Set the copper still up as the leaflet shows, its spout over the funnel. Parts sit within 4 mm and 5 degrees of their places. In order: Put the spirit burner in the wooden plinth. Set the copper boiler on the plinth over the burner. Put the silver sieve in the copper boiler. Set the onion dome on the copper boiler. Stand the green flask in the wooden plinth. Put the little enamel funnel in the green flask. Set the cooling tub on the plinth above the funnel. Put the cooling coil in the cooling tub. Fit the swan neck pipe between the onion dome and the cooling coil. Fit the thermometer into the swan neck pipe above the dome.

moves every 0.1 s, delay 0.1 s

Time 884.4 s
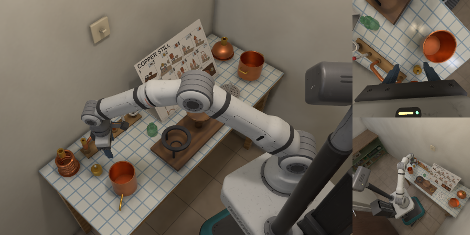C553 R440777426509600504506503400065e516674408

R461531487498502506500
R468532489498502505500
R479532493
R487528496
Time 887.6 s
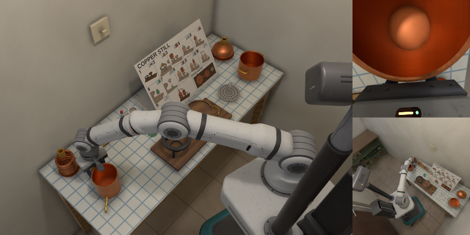C553 R421811420500600500425500434054e501706407

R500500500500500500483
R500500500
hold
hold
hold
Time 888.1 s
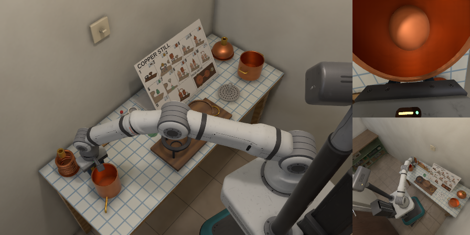C553 R421811420500600500425500434043e501706408

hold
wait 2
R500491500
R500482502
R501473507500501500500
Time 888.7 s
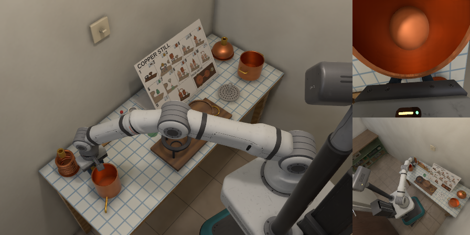C553 R421810420500600500425500434042e501705407

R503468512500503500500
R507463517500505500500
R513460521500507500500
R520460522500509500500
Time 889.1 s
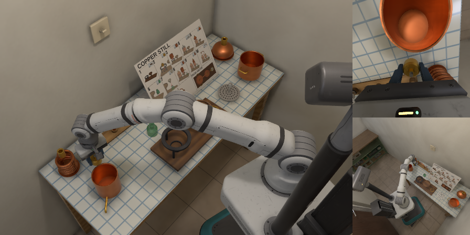C553 R423794426499600500422500438042e505696410

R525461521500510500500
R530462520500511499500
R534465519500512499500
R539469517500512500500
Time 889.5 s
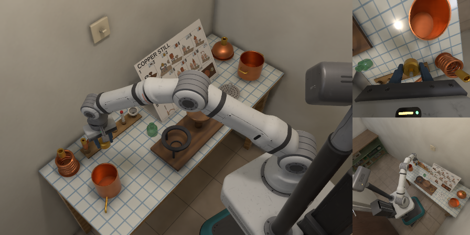C553 R432780434499600500414499449042e513679414

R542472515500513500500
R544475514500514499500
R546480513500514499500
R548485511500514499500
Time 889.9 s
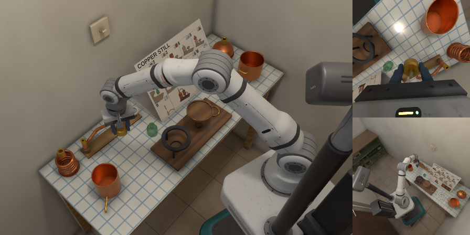C553 R452767441499600500405499469042e527662416

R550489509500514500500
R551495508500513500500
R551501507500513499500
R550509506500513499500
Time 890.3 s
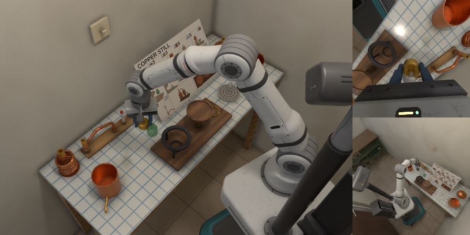C553 R474764445499600500401499488042e541650416

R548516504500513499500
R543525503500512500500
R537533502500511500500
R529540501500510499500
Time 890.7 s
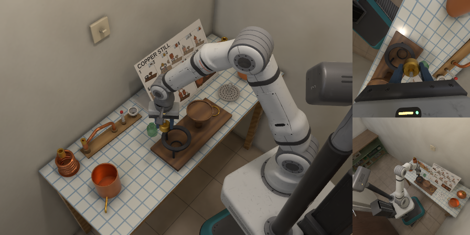C553 R493772447499600500400499507042e549645417

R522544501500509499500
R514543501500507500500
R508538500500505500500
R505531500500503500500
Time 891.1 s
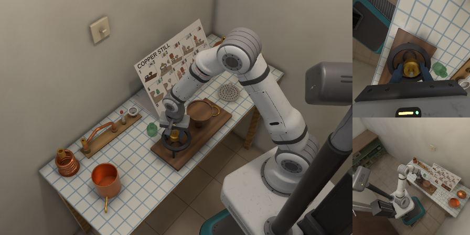C553 R501788447500600500402500518042e544650423

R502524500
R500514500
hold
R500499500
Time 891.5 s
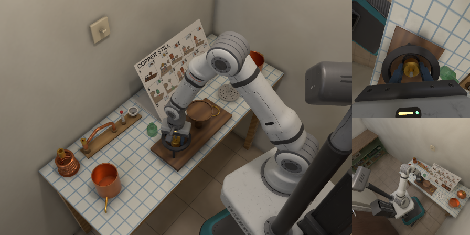C553 R502799447500600500402500521042e538656427

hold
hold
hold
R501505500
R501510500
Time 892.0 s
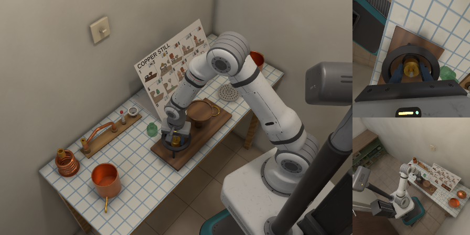C553 R502799447500600500402500521042e538656427

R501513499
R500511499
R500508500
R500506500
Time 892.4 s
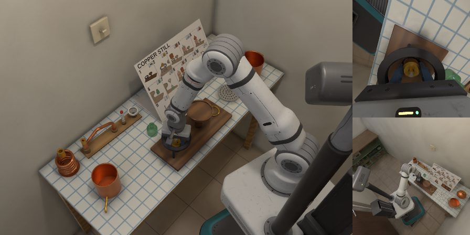C553 R503804447500600500402500521042e535659428

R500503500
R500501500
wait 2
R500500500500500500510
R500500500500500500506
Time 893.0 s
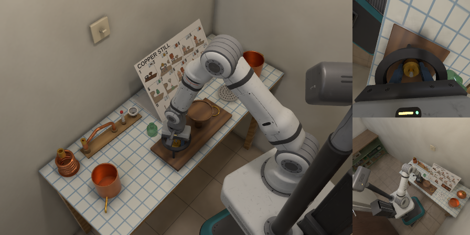C553 R503805447500600500402500521042e534661429

hold
hold
hold
hold
R501487500
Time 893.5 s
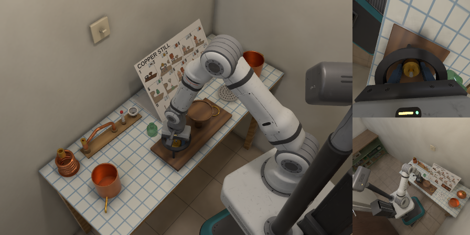C553 R503805447500600500402500521048e534661429

R501474500
R501462500
R503455502500501501500
R510451510500506503500
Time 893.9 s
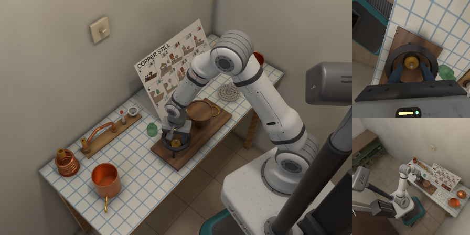C553 R503793447500600500402500521048e540654426

R519451519500512506484
R527458528500518508500
R534467535500522510500
R538476539500525511500
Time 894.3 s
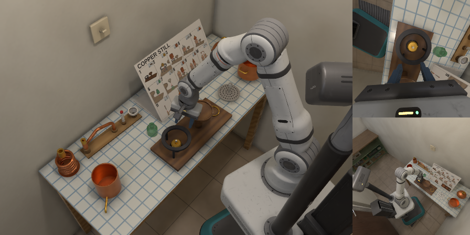C553 R512774456490599501409490540043e558641422

R539481541500526512500
R538486542500528513500
R538490541501528513500
R536494538501527512500
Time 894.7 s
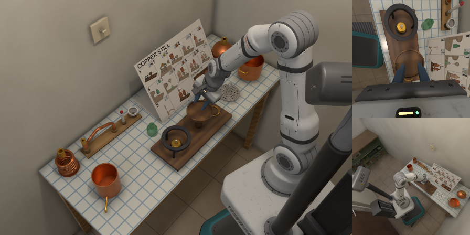C553 R528767474473596508435476572032e575636423

R532495535501525511500
R530497533500524511500
R529497532500524511500
R529498532500525511500
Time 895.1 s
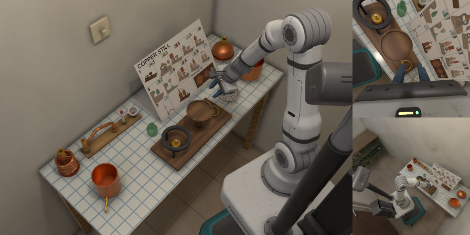C553 R541765487463591519466468588032e584635426

R530499533501525511500
R532500535501526512500
R534500537500528513500
R536501539500529513500
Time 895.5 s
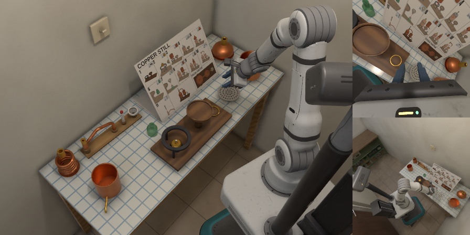C553 R555765503458583536511465593032e589637432

R537502540501529513500
R538503540501529513500
R539504540501529513500
R541505542501529514500
